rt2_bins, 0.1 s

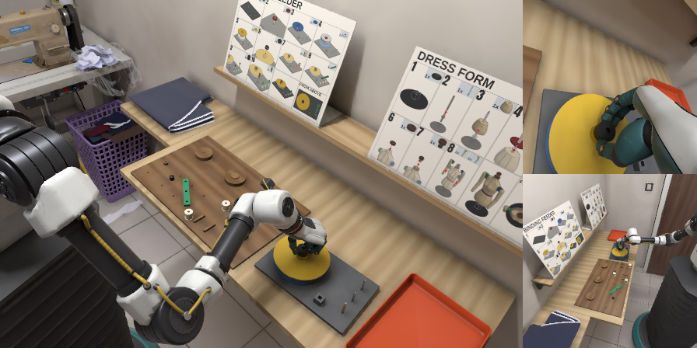R 427 -500 77, 0 1 -100, 74 -67 0, 25, tips 15 27 124, 24 67 126, 7 67 126, -10 43 57, -22 42 51. Base. Camera -245 -697 919, 67 34 -66, 51 -86 8

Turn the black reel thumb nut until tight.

0 129 128 127 128 128 88 229 128 128 128 128 128 128 128 128 128 128 128 128 128 128 128 128 128 128
